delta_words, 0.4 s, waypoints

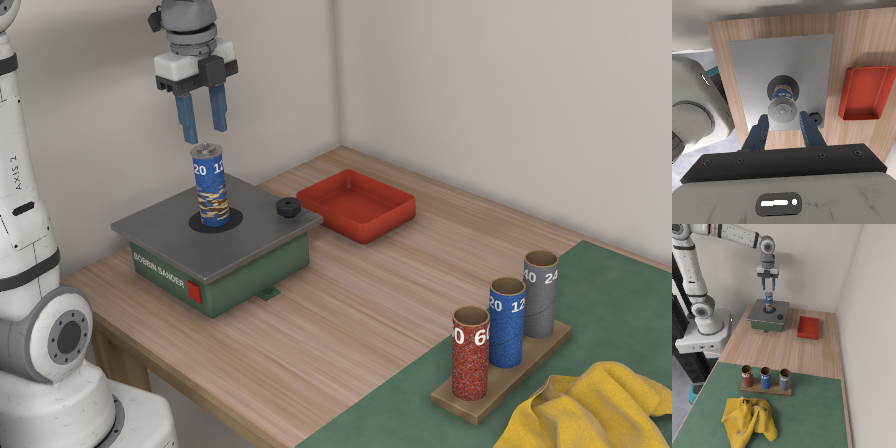R -220 530 1228, 0 100 0, 69 0 72, 44. Camera 773, -3 50 87, 100 6 0

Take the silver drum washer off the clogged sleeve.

R left 3 down 22 cw 1 tipleft 1 close 28
